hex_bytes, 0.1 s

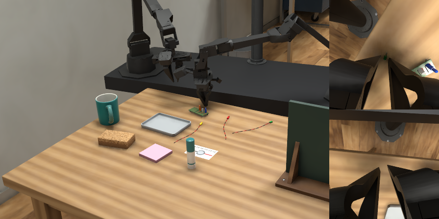R -9 722 1782, 8 100 -3, 97 -9 -22, 15. L 98 779 1672, -1 100 -3, -22 -3 -97, 16. Camera 791, -3 43 90, 100 7 0

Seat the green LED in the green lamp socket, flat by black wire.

800800800800800800C4C800800800800800800B70
